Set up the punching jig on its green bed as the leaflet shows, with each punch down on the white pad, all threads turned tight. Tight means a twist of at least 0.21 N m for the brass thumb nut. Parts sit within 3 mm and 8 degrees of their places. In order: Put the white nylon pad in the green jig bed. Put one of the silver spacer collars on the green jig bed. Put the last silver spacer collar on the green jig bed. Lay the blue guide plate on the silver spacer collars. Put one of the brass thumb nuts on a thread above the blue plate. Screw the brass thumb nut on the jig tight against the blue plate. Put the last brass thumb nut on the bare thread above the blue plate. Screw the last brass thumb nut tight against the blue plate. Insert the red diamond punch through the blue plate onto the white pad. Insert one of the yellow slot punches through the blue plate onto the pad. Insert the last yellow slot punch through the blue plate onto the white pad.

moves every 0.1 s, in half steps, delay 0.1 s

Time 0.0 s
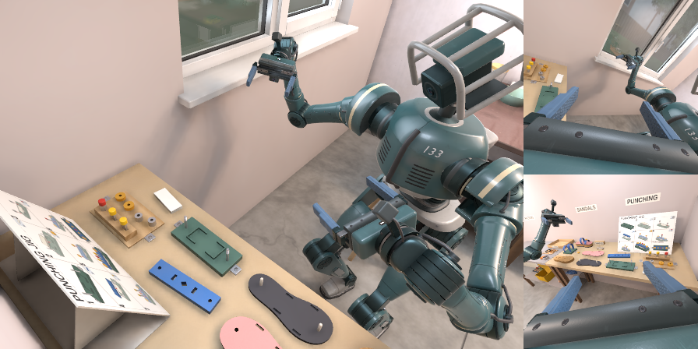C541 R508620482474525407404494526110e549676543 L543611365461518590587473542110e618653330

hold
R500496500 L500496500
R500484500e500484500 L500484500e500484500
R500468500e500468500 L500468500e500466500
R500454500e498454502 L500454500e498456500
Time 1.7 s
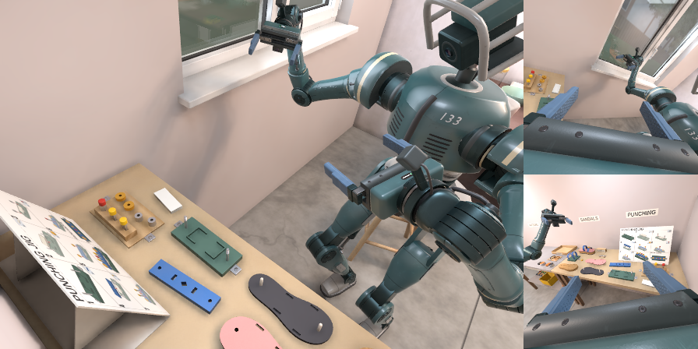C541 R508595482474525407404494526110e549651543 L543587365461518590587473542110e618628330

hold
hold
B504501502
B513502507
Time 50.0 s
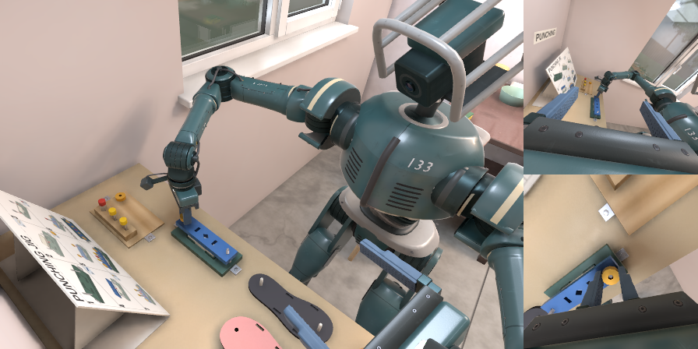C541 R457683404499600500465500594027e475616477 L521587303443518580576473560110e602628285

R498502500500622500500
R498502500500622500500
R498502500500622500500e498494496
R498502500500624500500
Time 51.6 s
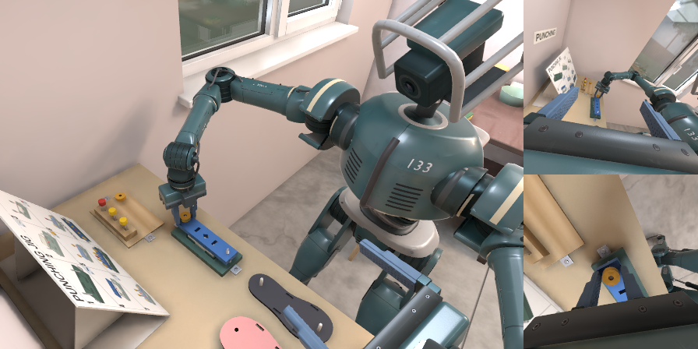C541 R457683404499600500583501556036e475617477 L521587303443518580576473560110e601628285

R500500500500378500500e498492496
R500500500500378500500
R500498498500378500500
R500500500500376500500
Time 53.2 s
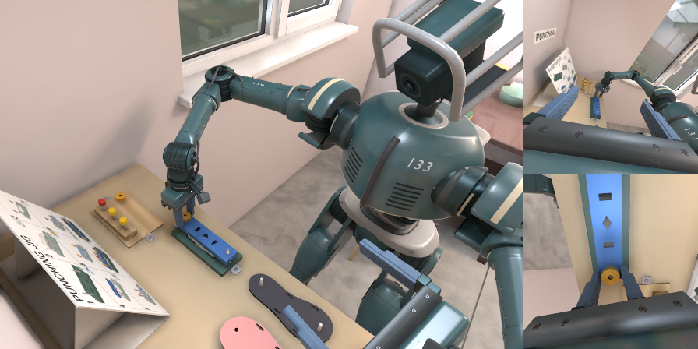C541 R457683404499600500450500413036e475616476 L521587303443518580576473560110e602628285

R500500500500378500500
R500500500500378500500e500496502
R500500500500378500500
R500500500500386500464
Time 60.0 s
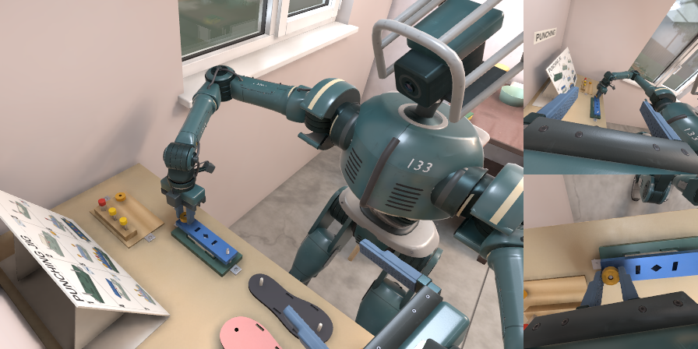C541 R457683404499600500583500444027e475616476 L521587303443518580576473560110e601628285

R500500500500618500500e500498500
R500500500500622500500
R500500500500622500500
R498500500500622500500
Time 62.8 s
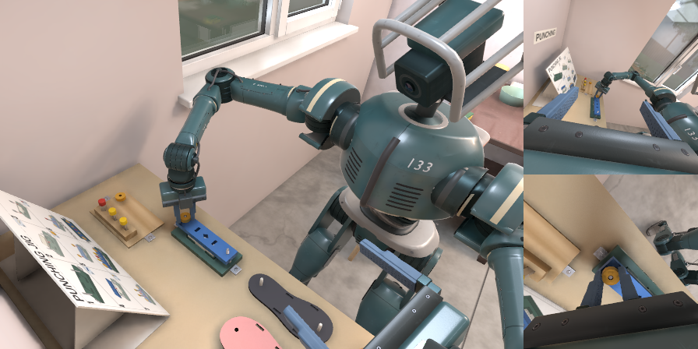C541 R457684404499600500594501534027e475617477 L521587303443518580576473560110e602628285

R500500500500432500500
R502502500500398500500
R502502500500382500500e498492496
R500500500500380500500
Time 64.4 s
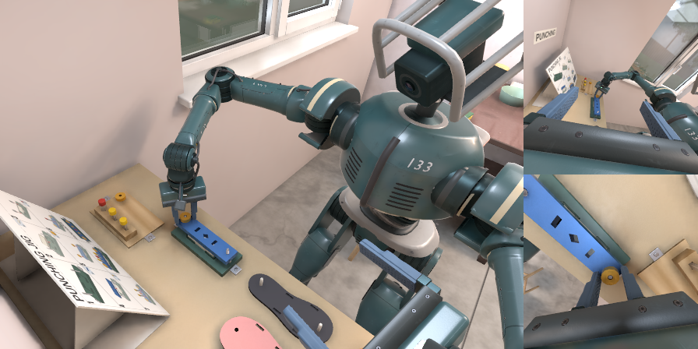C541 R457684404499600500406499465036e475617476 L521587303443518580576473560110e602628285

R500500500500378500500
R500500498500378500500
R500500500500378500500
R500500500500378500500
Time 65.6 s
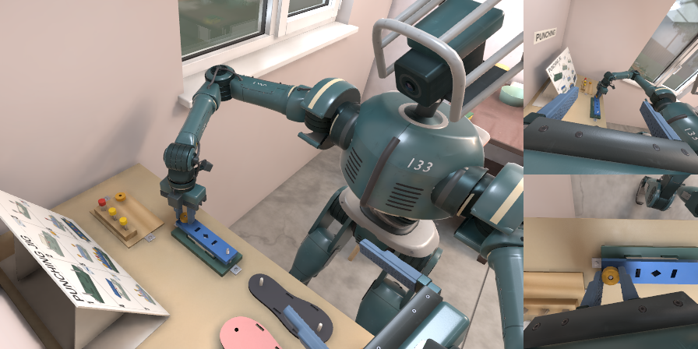C541 R457684404499600500591501458027e475616476 L521587303443518580576473560110e602628285

R500500500500552500500
R498500500500596500500
R500500500500618500500
R500500500500622500500
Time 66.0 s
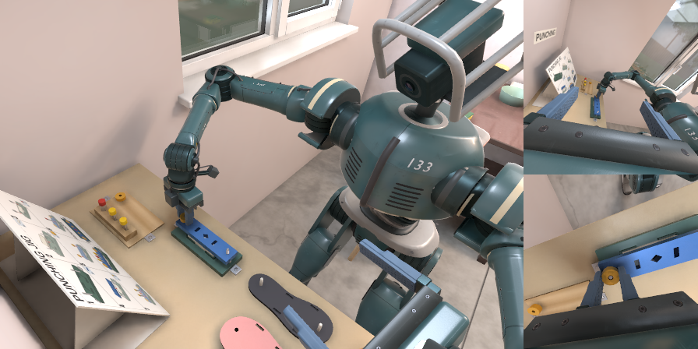C541 R457684404499600500562501421027e475616476 L521587303443518580576473560110e602628285

R500500500500622500500e498496496
R500500500500624500500
R500500500500622500500
R500500500500622500500
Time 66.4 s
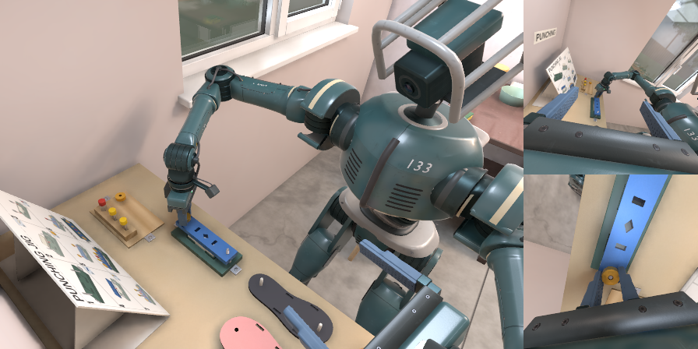C541 R457684404499600500476500403027e475616476 L521587303443518580576473560110e601628285

R500500500500620500500
R500500500500620500500
R500500500500622500500
R500500500500622500500e500496502
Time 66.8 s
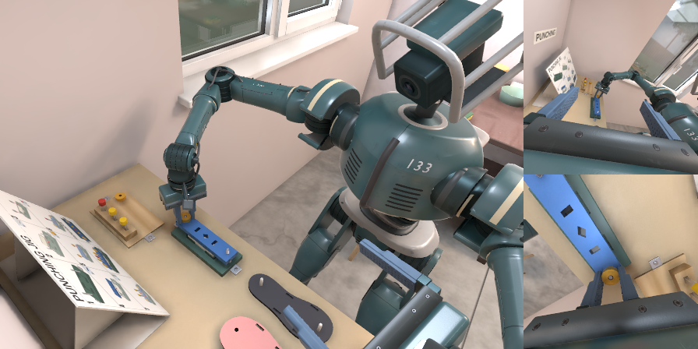C541 R457684404499600500410499457027e475617476 L521587303443518580576473560110e601628285

R498500500500622500500
R498500500500624500500
R498500500500624500500
R498500500500622500500
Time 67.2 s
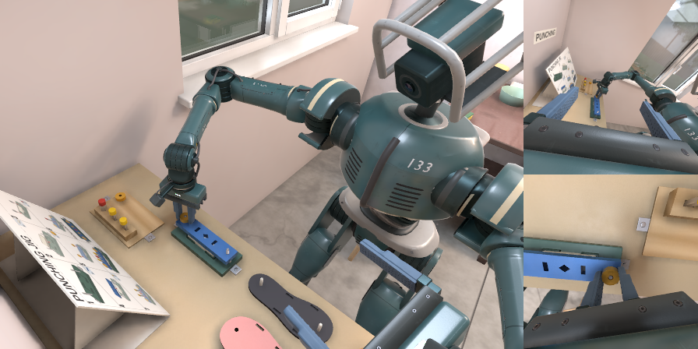C541 R457684404499600500406499534027e475617476 L521587303443518580576473560110e601628285

R498500500500622500500
R498500500500622500500e500498500
R498500500500622500500
R498500500500622500500
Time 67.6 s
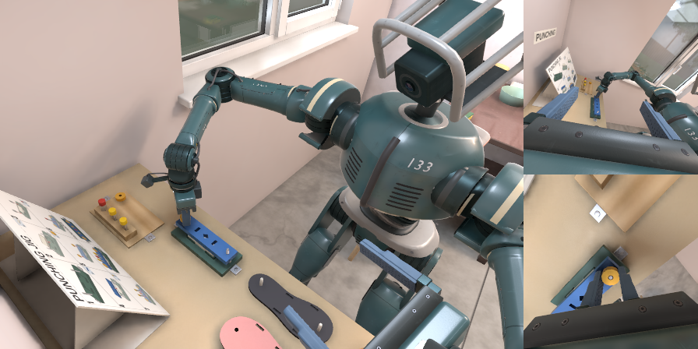C541 R457684404499600500469500595027e475617477 L521587303443518580576473560110e602628285

R498500500500622500500
R498500500500622500500
R498500500500622500500e498494496
R498500500500614500500
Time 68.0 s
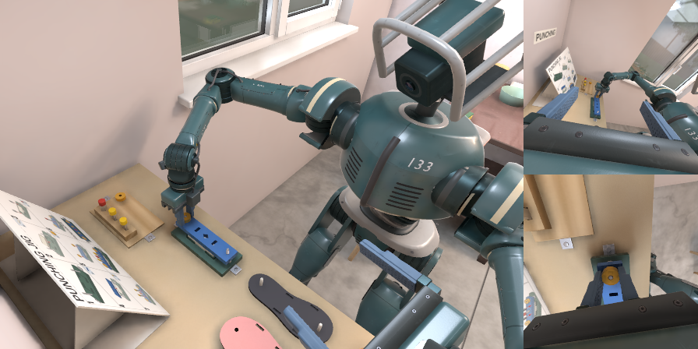C541 R457684404499600500554501584027e475618477 L521587303443518580576473560110e602628285

R498500500500574500500
hold
hold
hold
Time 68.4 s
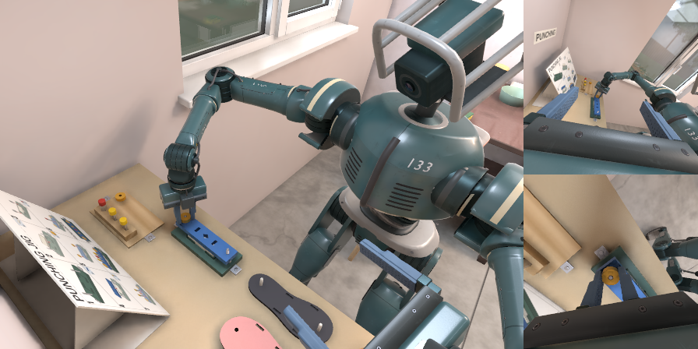C541 R457684404499600500590501543027e475617477 L521587303443518580576473560110e602628285

R498500500500500500510
R498500500500500500509
hold
hold
R502500500500474500500
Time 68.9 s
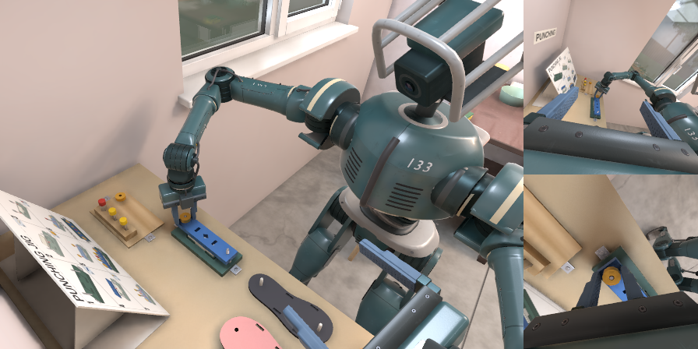C541 R457684404499600500590501543036e475617476 L521587303443518580576473560110e601628285

R502500500500426500500
R500500500500394500500
R500500500500384500500
R500500500500382500500
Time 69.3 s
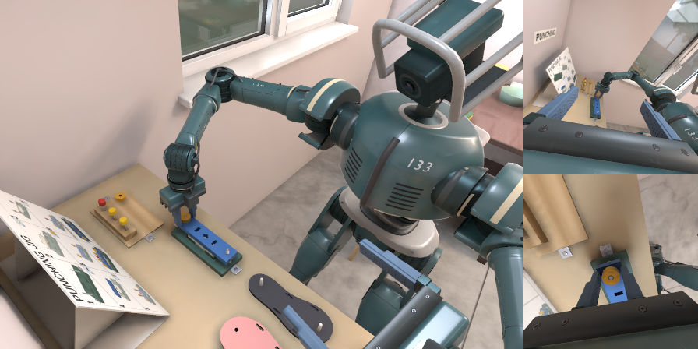C541 R457684404499600500562501578036e475617477 L521587303443518580576473560110e602628285

R500500500500380500500
R500500500500380500500
R500500500500382500500e498492496
R500500500500382500500
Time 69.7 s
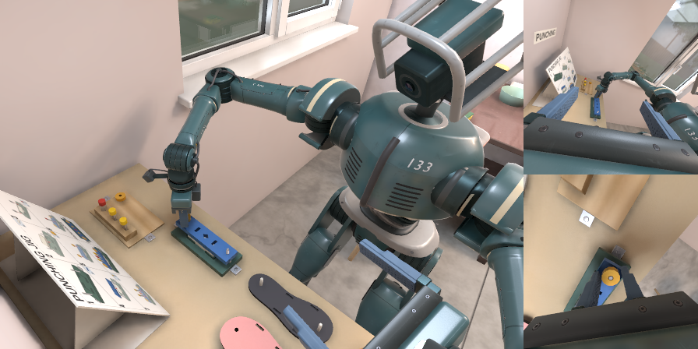C541 R457684404499600500480500598036e475617476 L521587303443518580576473560110e602628285

R500500500500382500500
R500502502500382500500
R500500500500382500500
R500500500500382500500
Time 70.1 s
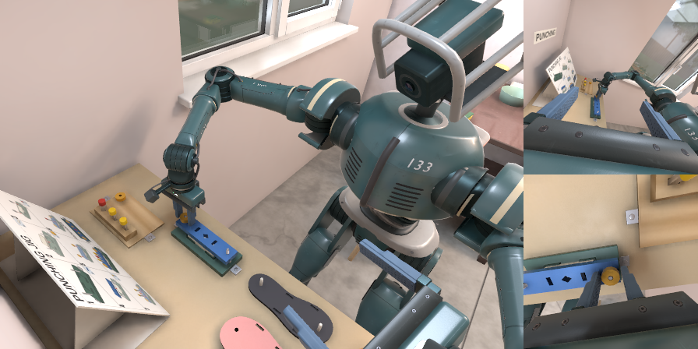C541 R457684404499600500412499548036e475617476 L521587303443518580576473560110e602628285

R500500500500380500500
R500500500500380500500
R500500500500382498500e500496502
R500500500500382498500
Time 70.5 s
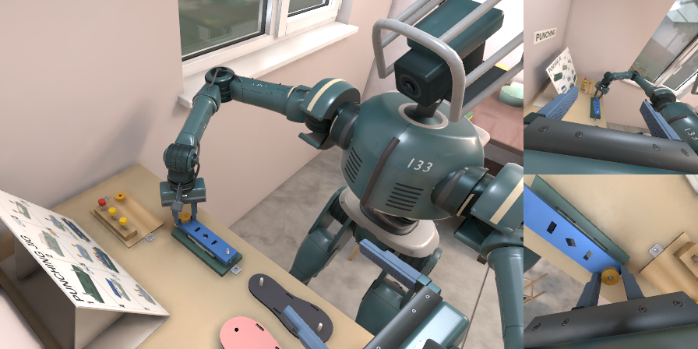C541 R457684404499600500407499464036e475617476 L521587303443518580576473560110e602628285

R500500500500382500500
R500500500500408500464
R500500500500454500500
hold
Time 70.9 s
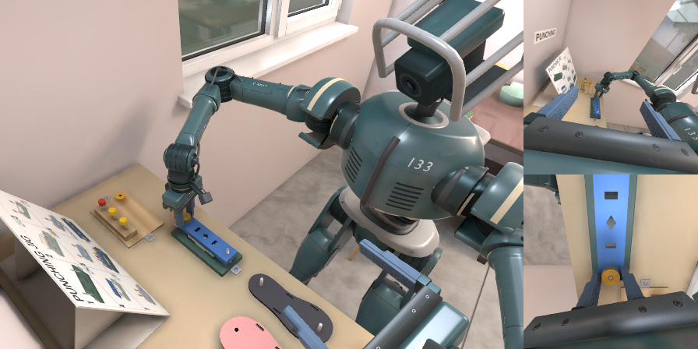C541 R457684404499600500462500408034e475617476 L521587303443518580576473560110e602628285

hold
hold
hold
R500500500500526500500
R500500500500574500500
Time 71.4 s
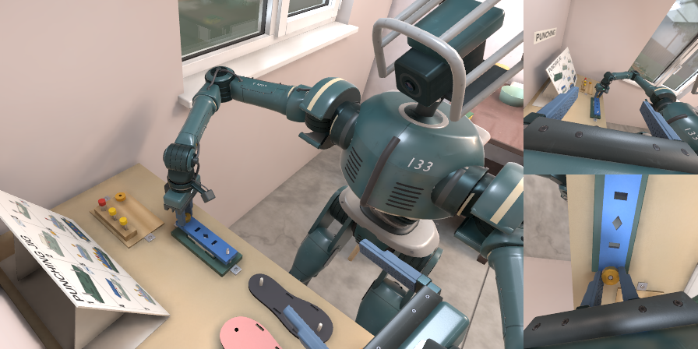C541 R457684404499600500467500406027e475617476 L521587303443518580576473560110e602628285

R500500500500610500500e498494498
R500500500500620500500
R500500500500620500500
R500500500500622500500
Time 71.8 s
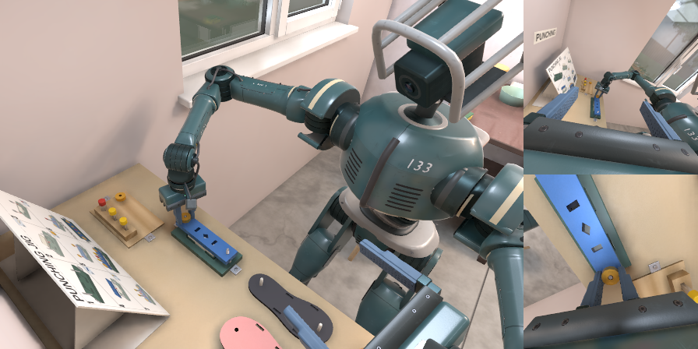C541 R457684404499600500414500448027e475616476 L521587303443518580576473560110e601628285

R500500498500622500500
R498500498500624500500
R498500498500622500500
R498500500500622500500
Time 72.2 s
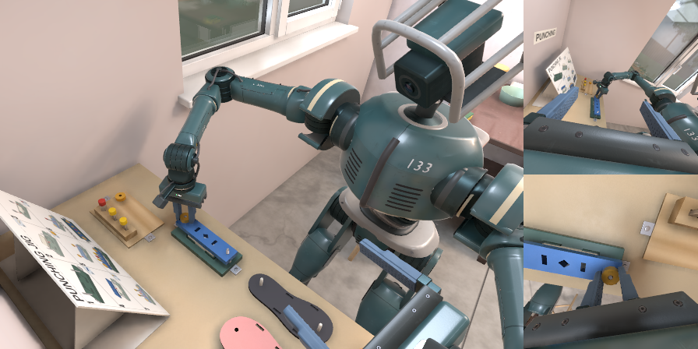C541 R457684404500600500406500535027e475617477 L521586304443518580576473560110e601628285

R498500500500622500500e500496500
R498500500500624500500
R498500500502622500500
R498500500502622500500
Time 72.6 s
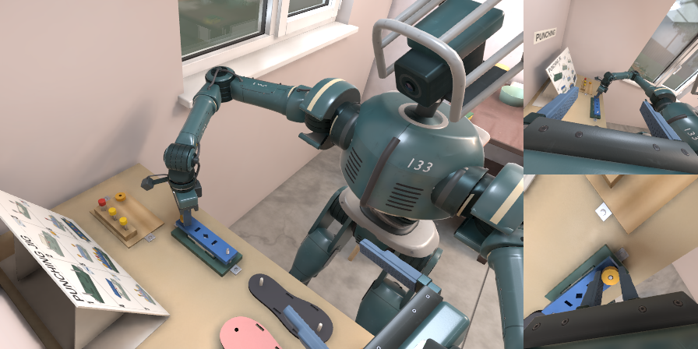C541 R458684404499600500469500595027e475617477 L521587303443518580576473560110e602628285

R498500500500596500500
R498500500500548500500
hold
hold
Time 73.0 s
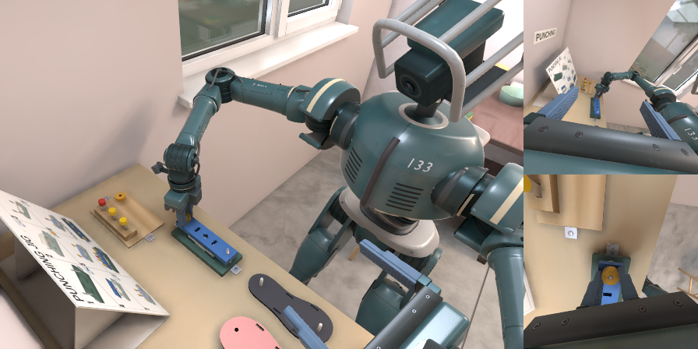C541 R458684404499600500534500594027e475617477 L521587303443518580576473560110e602628285

R498500500500522500500
R498500500502544500500
R498500500502552500500
R498500500500554500500
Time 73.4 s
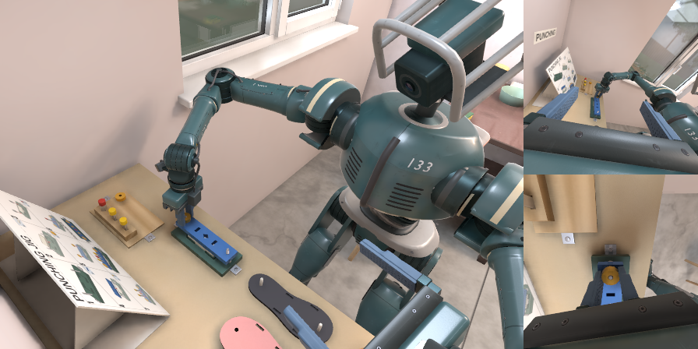C541 R458684404499600500548500588027e475618477 L521587303443518580576473560110e602628285

R498500500500556500500e500496502
R498500500500554500500
R500500500500534500500
R500500500500514500500
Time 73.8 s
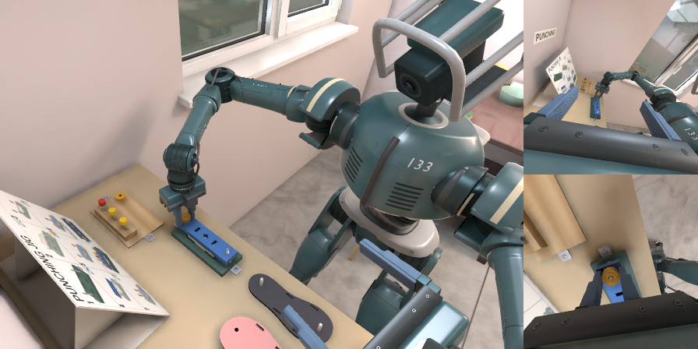C541 R457684404499600500577501563029e475617477 L521587304443518580576473560110e602628285

hold
hold
R500500500500502500510
hold
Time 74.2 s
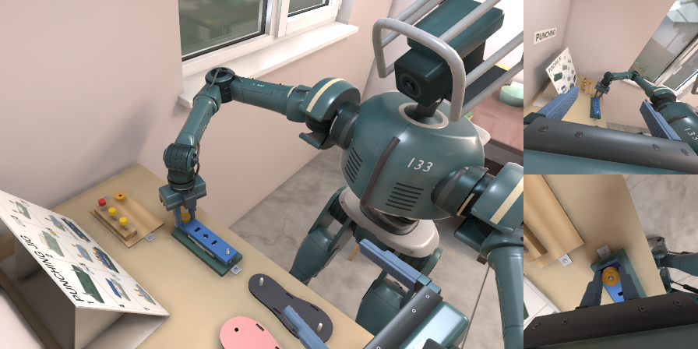C541 R457684404499600500581501559029e475617477 L521587303443518580576473560110e602628285

hold
hold
R500492500500498500500
R500474500500492500500
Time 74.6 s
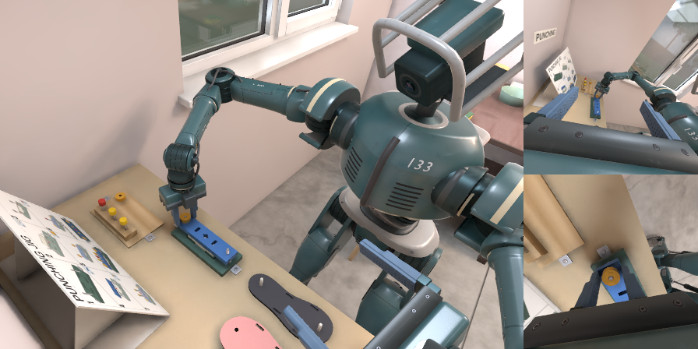C541 R457684404499600500581501559039e475617477 L521587303443518580576473560110e602628285

R498462500500480500500
R492462503500462500500
R483470508500448500506
R471480513500440500500
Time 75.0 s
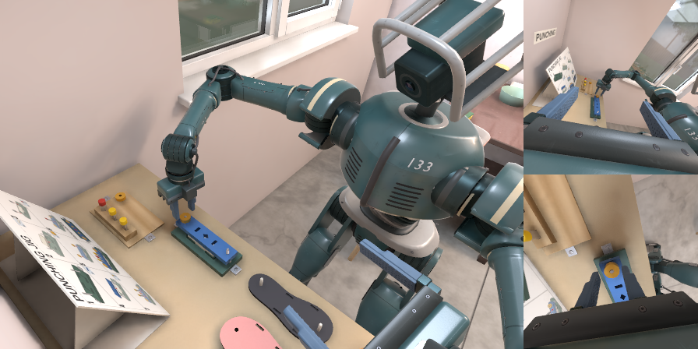C541 R456677405499600500567501574039e476616477 L521587303443518580576473560110e602628285

R464488518500440500500
R458496521500440500500
R454498521500438500500
R452500522498438500500
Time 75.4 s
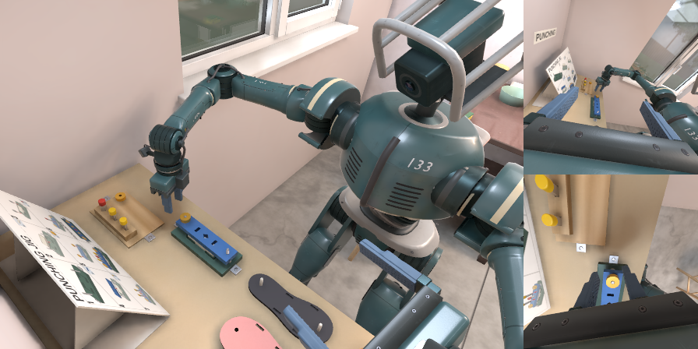C541 R448675409500600500529500596045e476615479 L521587303443518580576473560110e602628285

R452500522498440500500
R452500522500438500500e498494498
R452500522500438500500e498494496
R452500522500438500500e498494496
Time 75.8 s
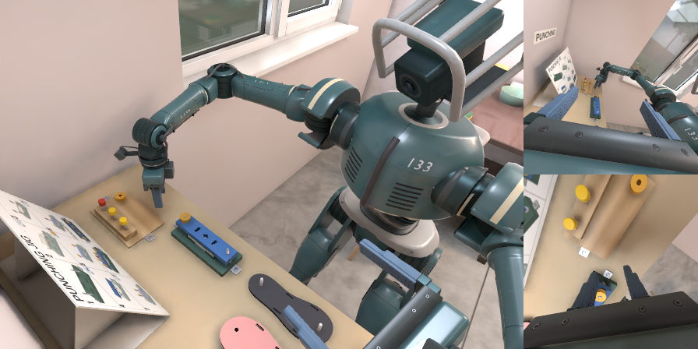C541 R438674414500600500484501599045e476615479 L521587303443518580576473560110e602628285

R454502523500438500500e497500494
R452500524498438502500
R452500524500438502500
R452500522500438502500
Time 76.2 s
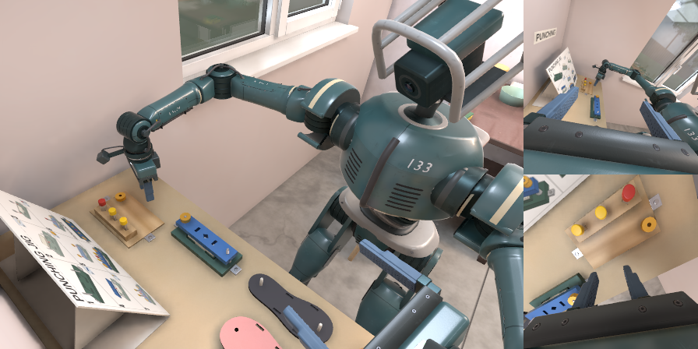C541 R428675419500600499442501582045e475615477 L521587303443518580576473560110e601628285

R452500522500438500500
R452500524498440500500
R452500524498438502500
R452502522500438502500
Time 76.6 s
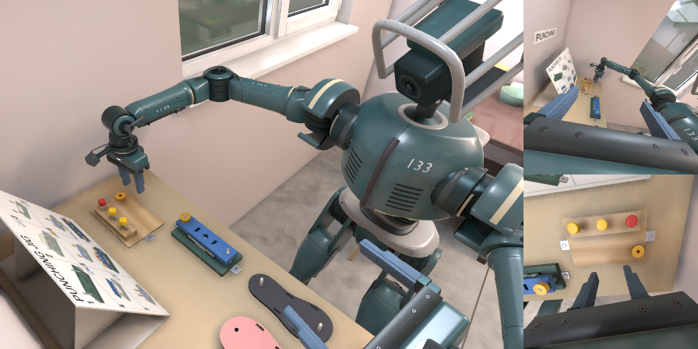C541 R417674424501600499412501548045e474615474 L521587303443518580576473560110e601628285

R454502521500438502500
R458506519500438500500
R464512518500438500500
R469520514500438502500
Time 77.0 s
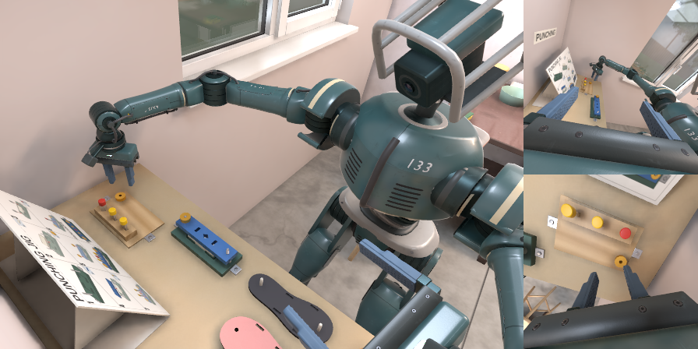C541 R409675428501600500401501510045e472616469 L521587303443518580576473560110e601628285

R477526511498440502500
R487532508498444502500
R492532503500452502500
R496528500500464500500
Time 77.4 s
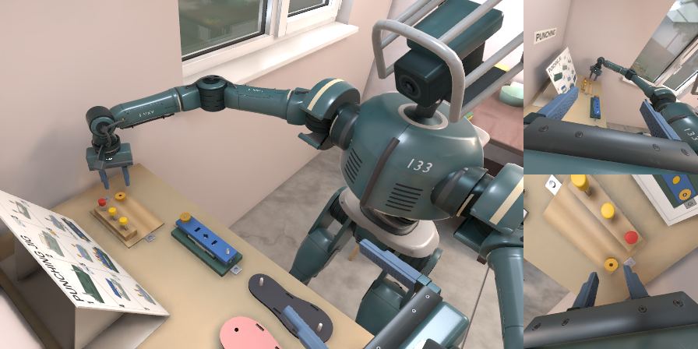C541 R404680430500600500406500467045e470618465 L521587303443518580576473560110e601628285

R498518500500478500500
hold
hold
hold
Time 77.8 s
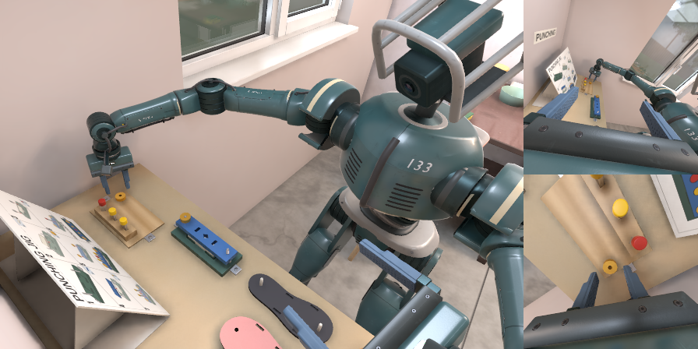C541 R404685430500600500413500450045e470620463 L521587303443518580576473560110e601628285

hold
R502516500500502500497
R502530500500504500497
R502534500500504500500
R500530500
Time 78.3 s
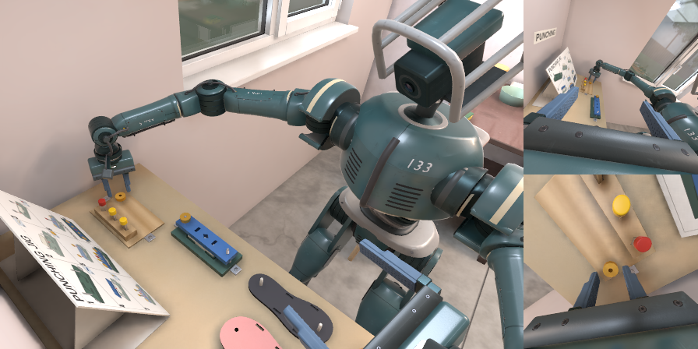C541 R404689430500600500412500452042e470621463 L521587303443518580576473560110e601628285

R500526500
R500522500
R500514502
hold
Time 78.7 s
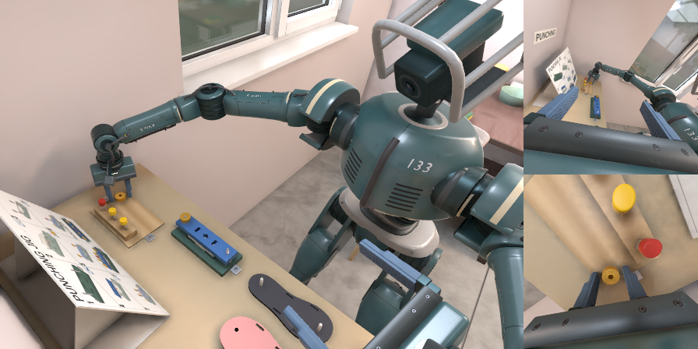C541 R404694430500600500412500452042e470623462 L521587303443518580576473560110e601628285

hold
hold
R500498500500500500460
R500498500500500500460
R500500500500500500463
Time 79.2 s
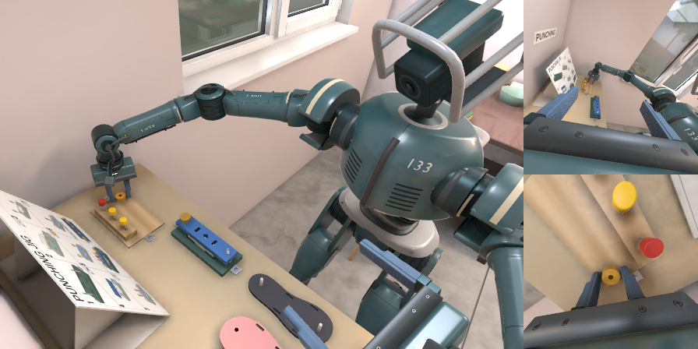C541 R404694430500600500412500452033e470623462 L521587303443518580576473560110e601628285

hold
hold
hold
R500490500500498500500
R500470500500492500500
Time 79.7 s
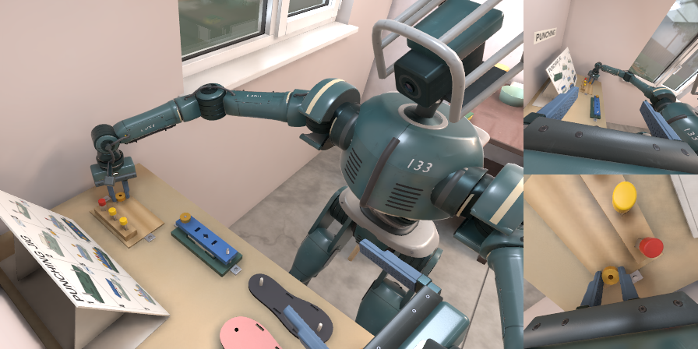C541 R404694430500600500412500452027e470623462 L521587303443518580576473560110e601628285

R500444498500480500500e499472510
R504426498500462500500
R513424492500450500500
R528438485500444500500
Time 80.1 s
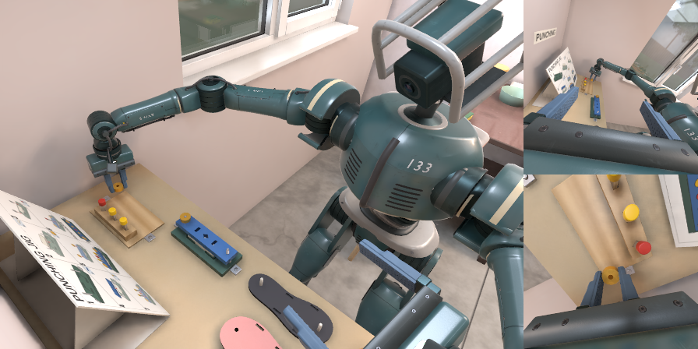C541 R404681430500600500424500435027e470618464 L521587303443518580576473560110e601628285

R549458470500442500500
R566476460500442500500
R579490453500442498500
R585498450500442498500
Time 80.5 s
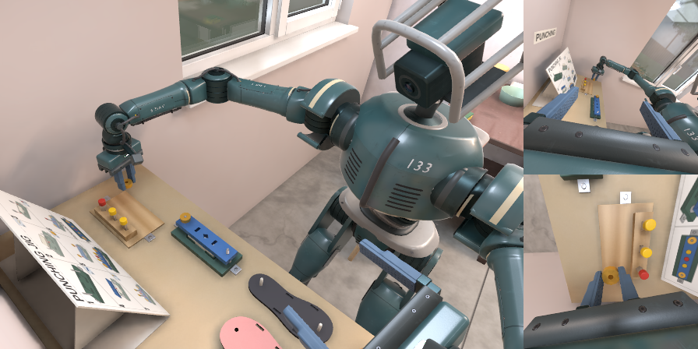C541 R416673423499600500458500409027e473615471 L521587303443518580576473560110e601628285

R587502448500442498500
R587502448500442498500
R587500448500442498500
R587500448500440500500
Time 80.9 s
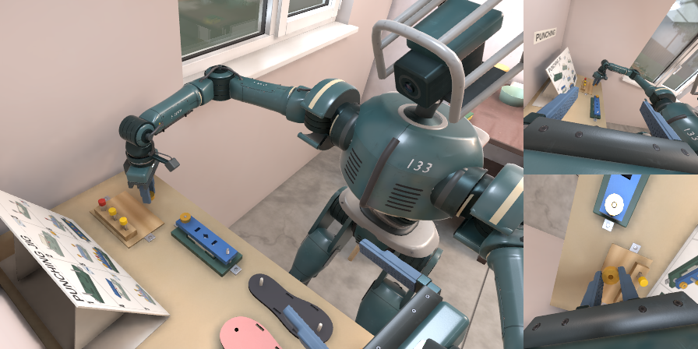C541 R432673413500600500495500400027e474615475 L521587303443518580576473560110e601628285

R587500448500440500500e495496491
R587500448500442498500e492496483
R585500448500442498500e489500475
R587502450500442498500e489506473
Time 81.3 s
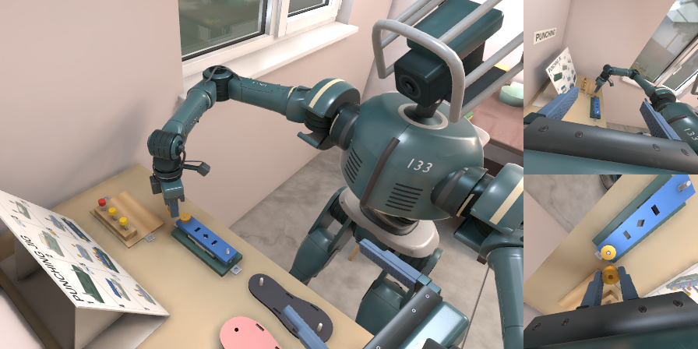C541 R453673400500600501543501410027e474615473 L521587304443518580576473560110e601628285

R585500450500442500500e486502463
R587500448500442500500
R587498448500442500500
R585500448500442498500
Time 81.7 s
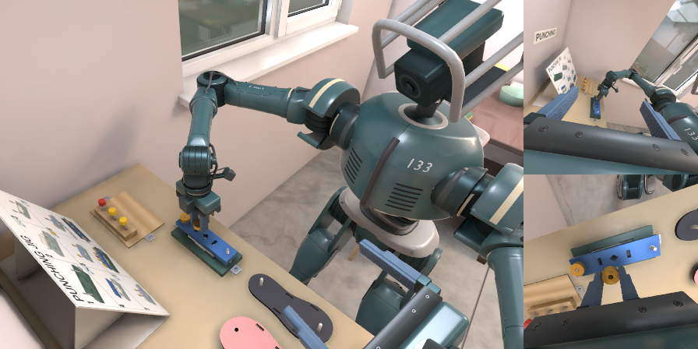C541 R472674389499600501578501437027e471615466 L521587303443518580576473560110e602628285

R577506453500444498500
R568514458500446500500
R547516472498458500500
R521508488498480498500
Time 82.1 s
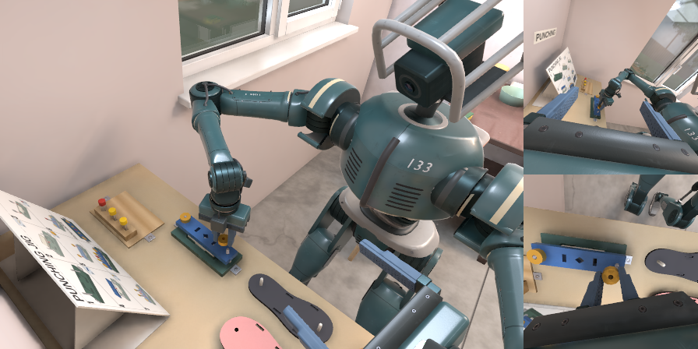C541 R486675381499600501595501469027e468617453 L521587303443518580576473560110e601628285

hold
hold
hold
R500506500
R500510500
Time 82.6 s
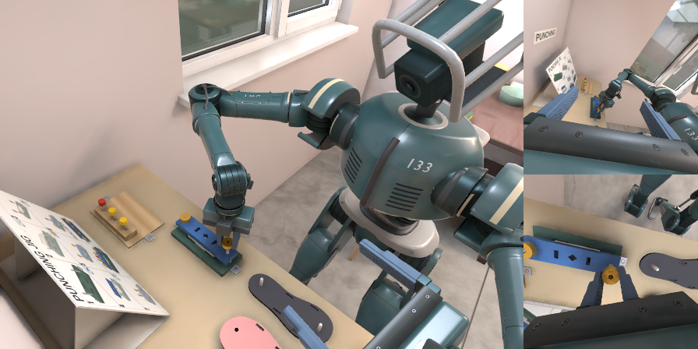C541 R489676379500600500597500478027e467618451 L521587303443518580576473560110e601628285

R500512498
R500512498
R500512500
R500512500
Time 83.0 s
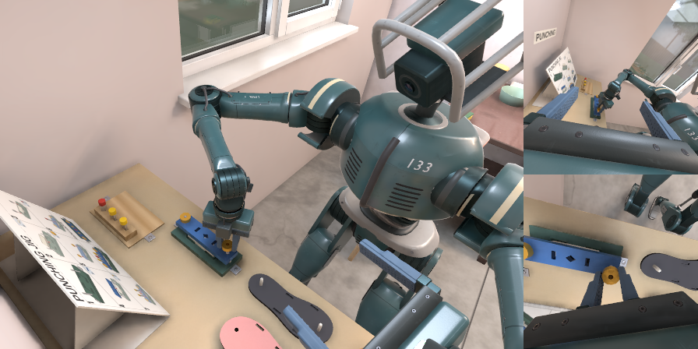C541 R488678379500600500597500477027e467619451 L521587303443518580576473560110e601628285

R500510500
R500512500
R500512500
R498512500
